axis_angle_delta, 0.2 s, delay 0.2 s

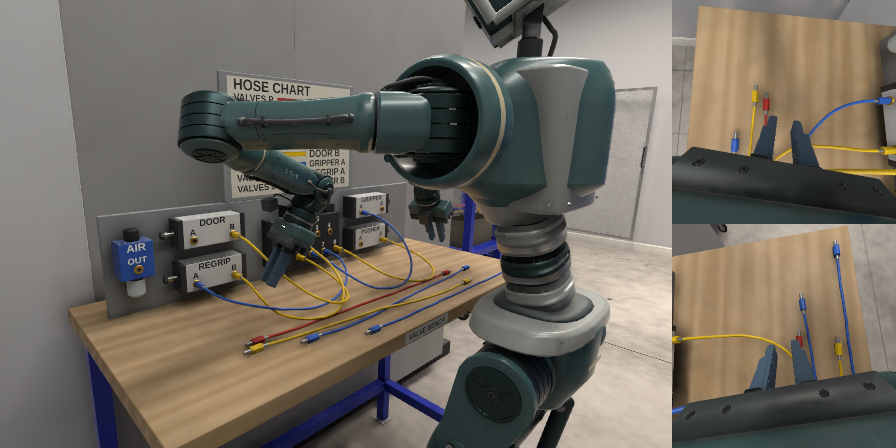R 366 -281 117, 5 -50 -87, -99 -12 1, 21. L 383 284 116, 10 49 -87, 98 -20 0, 21. Base. Camera -284 721 397, 72 -66 -21, -68 -73 1

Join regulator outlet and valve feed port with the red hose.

right position: -2.6 -0.7 -5.3; rotation: -0.01 0.00 -1.00 9.9
left position: -2.4 3.7 -5.1; rotation: -0.01 0.00 1.00 9.5
base: 0.0 0.0 0.0
